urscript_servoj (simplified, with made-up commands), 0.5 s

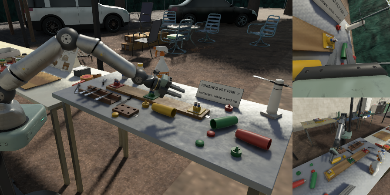R joints -19 51 -15 77 18 -14 105, 862 102 127, 92 -1 -38, 36 -31 88, 26. Torso joints 500. Base. Camera 683 -922 566, 1 91 -41, 100 -1 0
servoj([-0.3287, 0.8834, -0.2658, 1.3501, 0.3154, -0.2377, 1.8308])
rq_move(195)
set_torso([0.500])
set_base([0.000, 0.000, 0.0000])

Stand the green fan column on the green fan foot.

servoj([-0.1005, 0.9355, -0.0160, 1.2355, 0.3172, -0.2404, 1.9961])
set_base([0.000, 0.000, 0.0005])
